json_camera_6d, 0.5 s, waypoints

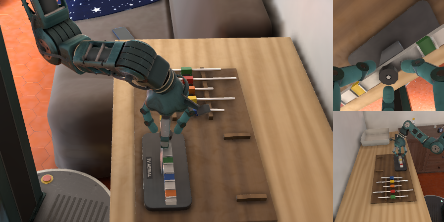R -2 51 1111, -3 73 68, -89 29 -35, 45, tips 0 -30 152, 27 15 153, -27 16 153. Camera 916, 2 -73 -68
{"arm": {"position": [-0.002, 0.051, 1.111], "rotation": [0.454, 0.614, -0.646, -0.891, 0.290, -0.350], "gripper": 0.045, "thumb": [0.000, -0.030, 0.152], "index": [0.027, 0.015, 0.153], "middle": [-0.027, 0.016, 0.153]}}

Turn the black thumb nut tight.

{"arm": {"position": [-0.001, 0.051, 1.111], "rotation": [0.458, 0.612, -0.645, -0.888, 0.293, -0.354], "gripper": 0.010, "thumb": [0.000, -0.016, 0.149], "index": [0.009, 0.005, 0.148], "middle": [-0.009, 0.005, 0.147]}}
